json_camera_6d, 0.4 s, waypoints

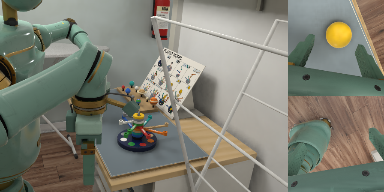R -116 139 607, -7 93 36, 15 37 -92, 110. L -214 49 1275, -8 93 36, -95 -18 27, 73. Base. Camera 601, 7 -93 -36
{"right": {"position": [-0.116, 0.139, 0.607], "rotation": [0.987, 0.008, 0.159, 0.145, 0.368, -0.918], "gripper": 0.110}, "left": {"position": [-0.214, 0.049, 1.275], "rotation": [-0.316, 0.317, -0.894, -0.946, -0.181, 0.270], "gripper": 0.073}, "base": [0.000, 0.000, 0.000]}

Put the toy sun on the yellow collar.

{"right": {"position": [-0.116, 0.138, 0.607], "rotation": [0.987, 0.009, 0.160, 0.145, 0.368, -0.918], "gripper": 0.110}, "left": {"position": [-0.224, 0.096, 1.294], "rotation": [-0.319, 0.318, -0.893, -0.945, -0.177, 0.274], "gripper": 0.073}, "base": [0.000, 0.000, 0.000]}
